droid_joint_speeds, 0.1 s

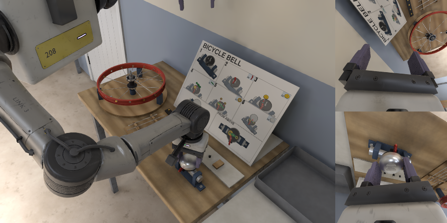R joints 66 14 -90 86 -113 82 157, 498 4 907, 1 0 -100, -99 -11 -1, 54. L joints 159 -13 136 134 49 45 -145, 334 377 1239, 15 -7 -99, -92 -37 -12, 94. Torso joints 431. Base. Camera 695 -477 1539, -38 66 -65, 87 49 -1

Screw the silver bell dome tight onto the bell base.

[0.00, 0.00, 0.00, 0.00, 0.00, 0.00, 0.00, 0.27, 0.00, 0.00, 0.00, 0.00, 0.00, 0.00, 0.00, 0.00, 0.000, 0.000, 0.000, 0.00]
